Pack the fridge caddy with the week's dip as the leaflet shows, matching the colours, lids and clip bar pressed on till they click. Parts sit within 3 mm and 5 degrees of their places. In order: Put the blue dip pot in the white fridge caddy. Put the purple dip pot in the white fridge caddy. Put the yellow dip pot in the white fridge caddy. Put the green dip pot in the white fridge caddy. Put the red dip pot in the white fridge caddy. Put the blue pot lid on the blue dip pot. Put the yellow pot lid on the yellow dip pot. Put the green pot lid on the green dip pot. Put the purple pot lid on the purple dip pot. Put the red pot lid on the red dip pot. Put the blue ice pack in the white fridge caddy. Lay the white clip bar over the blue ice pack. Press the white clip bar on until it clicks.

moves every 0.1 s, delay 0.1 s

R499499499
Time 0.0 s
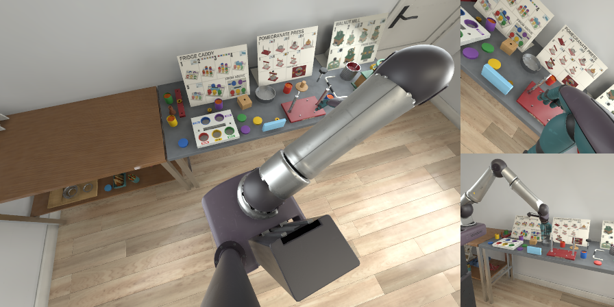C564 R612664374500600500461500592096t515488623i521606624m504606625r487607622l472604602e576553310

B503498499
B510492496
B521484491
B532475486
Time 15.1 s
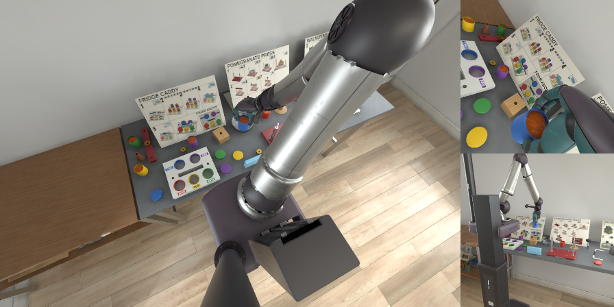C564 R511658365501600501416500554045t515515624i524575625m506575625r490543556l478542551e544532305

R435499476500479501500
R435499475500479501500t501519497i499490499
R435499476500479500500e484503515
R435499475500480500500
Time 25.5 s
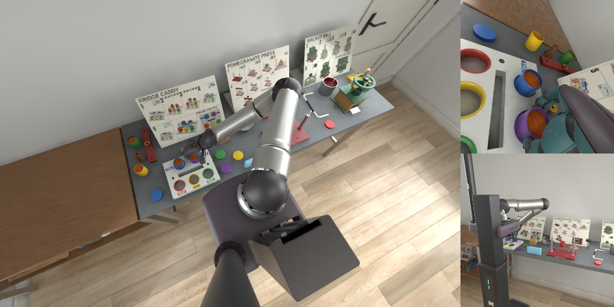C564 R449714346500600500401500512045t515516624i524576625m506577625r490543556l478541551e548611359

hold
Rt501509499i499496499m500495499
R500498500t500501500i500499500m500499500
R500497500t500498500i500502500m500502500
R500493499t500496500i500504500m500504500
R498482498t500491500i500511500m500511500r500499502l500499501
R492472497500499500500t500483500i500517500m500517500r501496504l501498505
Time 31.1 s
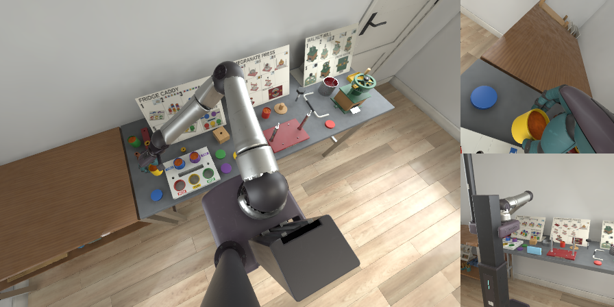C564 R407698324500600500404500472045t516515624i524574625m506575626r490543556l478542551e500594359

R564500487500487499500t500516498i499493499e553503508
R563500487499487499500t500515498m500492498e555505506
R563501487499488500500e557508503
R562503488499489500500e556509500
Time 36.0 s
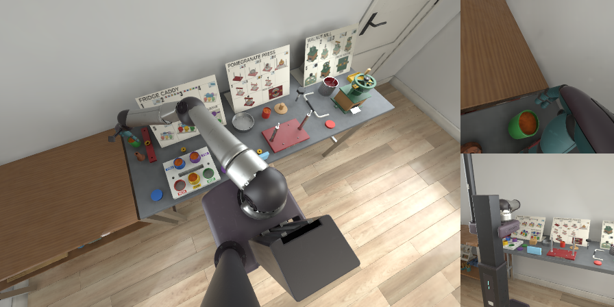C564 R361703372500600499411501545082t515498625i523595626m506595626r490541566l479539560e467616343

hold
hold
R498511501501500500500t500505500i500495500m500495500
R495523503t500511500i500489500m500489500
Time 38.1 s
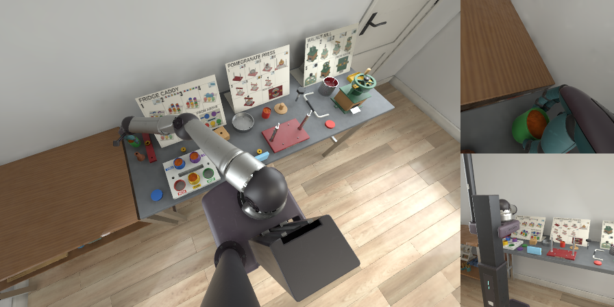C564 R358715374500600500411500545045t515515624i524575625m507575625r490541558l479540553e462628337

Rl500501499
Rt501518497i499491498m500492497r500501499l500501499
Rt501516498m500492498r500501499
R503498499t501515498i499492499m500493498
Ri499492499
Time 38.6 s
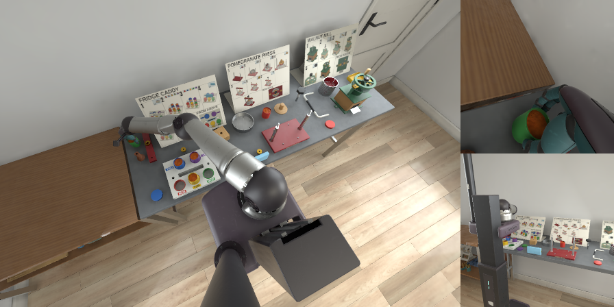C564 R358715374500600500411500545045t515515624i524575625m506575625r490543556l478542551e462628337

Rt501517497m500492498
hold
hold
R502485499500498500500e505494505
R505471497500495500500e512484515
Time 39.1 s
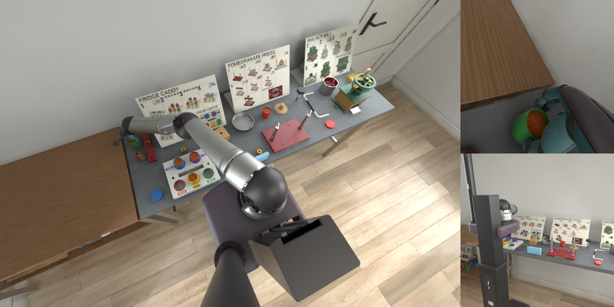C564 R359715374500600500411500545045t515515624i524575626m506575625r490543556l478542551e462628337

R515456493500489500500e526466528
R529451487500484500500e540457537
R544458481500480500500e553458541
R554469476500478500500
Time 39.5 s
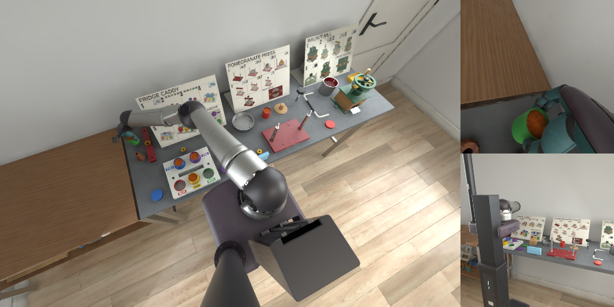C565 R361705373500600500408500538045t515515624i524575626m506575625r490543556l478542551e470618346

R558483474500476500500
R558491474499476500500t500516498
R556496474499475500500
R554498475499476500500e554514518
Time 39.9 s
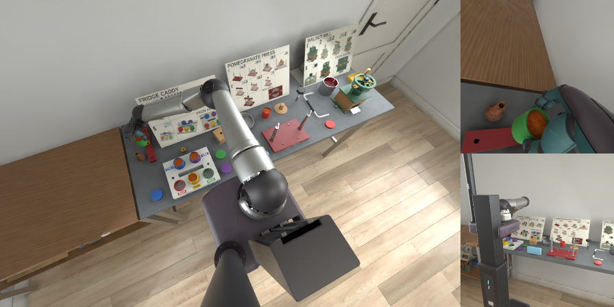C565 R380695364500600501400500509045t515515624i524575626m506575625r490543556l478542551e490608357

R552499475499475500500
R551499476499476500500
R550499477499475500500
R550499477499476500500
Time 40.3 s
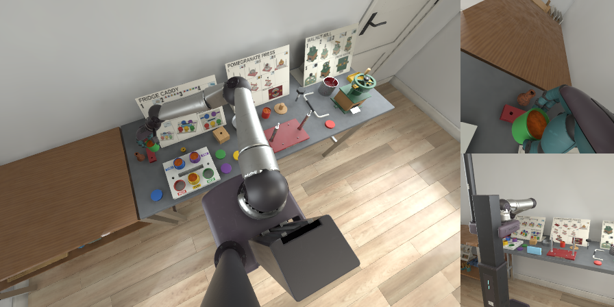C565 R398695356499600501402500480045t515515624i524575626m506575625r490543556l478542551e508612362

R550500477499475499500e541519502
R550500477499476499500e540519500
R550500477499475499500e536516499
R551499477499476500500e537513497
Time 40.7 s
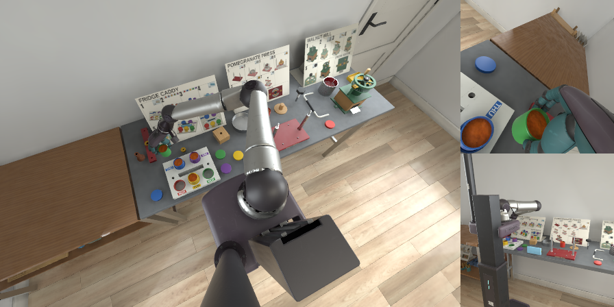C565 R413695349500600501410500456045t515515624i524575626m506575625r490543556l478542551e523617363

R551499476499476500500
R552499475499476500500
R554500475500475499500t502516498m500493499
R556501474500475499500e534505493
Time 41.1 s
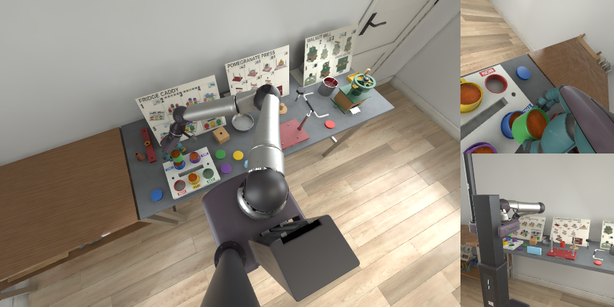C565 R432695340499600501428500430045t515515624i524575626m506575625r490543556l478542551e535621362

R559501473500476499500e535502492
R561503472499476500500e537502490
R562507472499477500500t501514498e535500489
R558513473499480499500i499493499e534503488
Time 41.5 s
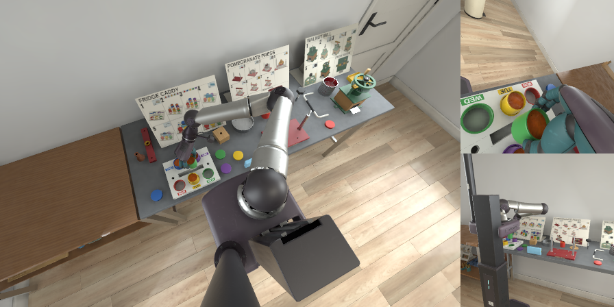C565 R449696332500600501448501415045t515515624i524575626m506575626r490543556l478542551e547621359

R543520479499485499500m500494498
R525524487499491499500
R510519494
R503511498
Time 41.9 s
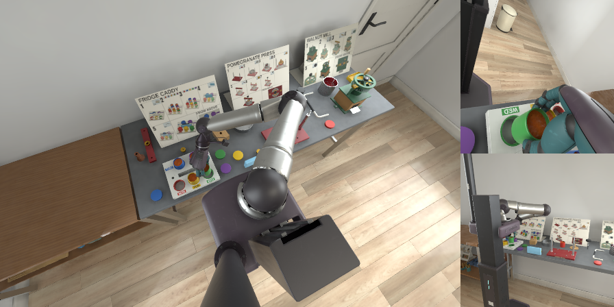C564 R467702324499600500469500405045t515515624i524575626m506575626r490543556l478542551e556623356

Rt501515498m500493498
hold
hold
hold
hold
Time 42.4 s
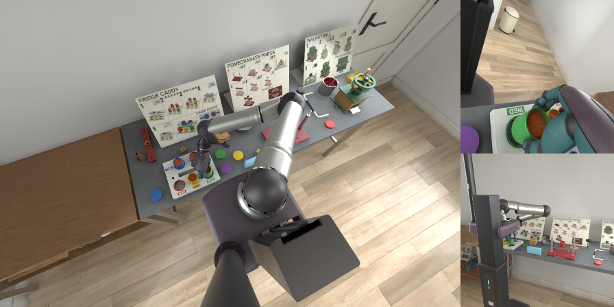C564 R468705323500600500470500405045t515515624i524575626m506575626r490543556l478542551e556624356

hold
R499499500
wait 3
R502505499500499500500
R503511499
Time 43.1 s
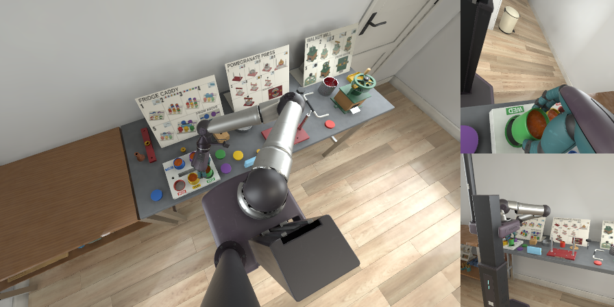C564 R468705323500600500470500405045t515515624i524575626m506575626r490543556l478542551e555624356

R502516499
R501517499
R500517499e498512499
R500515499
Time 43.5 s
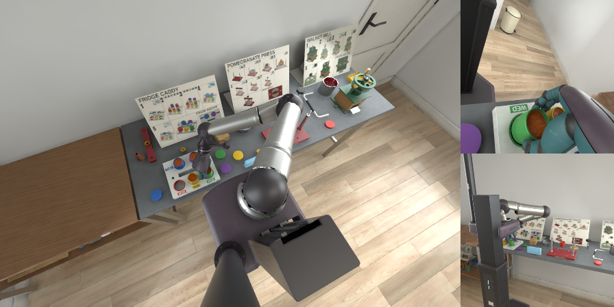C564 R468709323500600500471500404045t515515624i524575626m506575626r490543556l478542551e555626356

R501510499
hold
R501501499
hold
